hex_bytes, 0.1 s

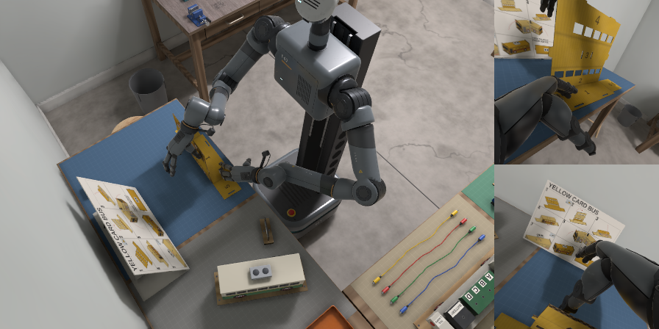R -250 1225 730, 8 98 -18, -82 -4 -57, 96, tips 17 -12 122, 29 106 123, 6 107 124, -13 40 66. L -74 1391 826, -24 62 75, 96 3 28, 96, tips 17 13 122, 29 -106 123, 6 -107 125, -18 -107 121. Base. Camera 1430, -2 86 51, 100 2 0

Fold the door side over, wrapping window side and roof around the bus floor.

7FA6FD81E80380380E000800800800800800800800800800800800800800800800800800800000800800800800800800800800800800800800800800800
